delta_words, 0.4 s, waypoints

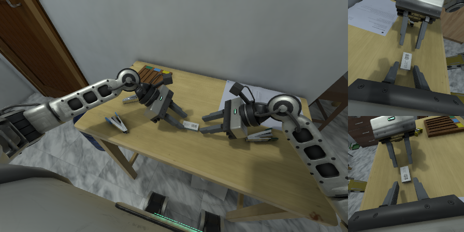R 102 385 263, -74 64 20, 27 0 96, 38. L 25 391 284, 74 64 -21, -27 0 -96, 38. Base. Head 18 52. Camera 421, 0 79 61, 100 0 0

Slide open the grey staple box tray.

R right 2 down 1 tipaway 0 close 3 L right 5 down 5 near 2 B500500500
